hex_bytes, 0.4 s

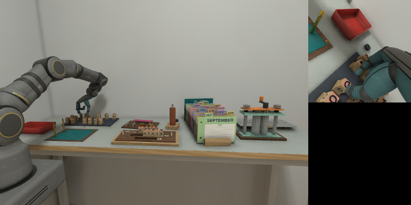R -406 226 920, 0 100 1, -100 0 -2, 13, tips 13 21 104, 13 58 105, 5 36 62. Base. Camera 292, 0 18 98, 100 2 0

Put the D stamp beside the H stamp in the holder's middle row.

7FF8018978048087FDD51800800800800800800800800800800800800
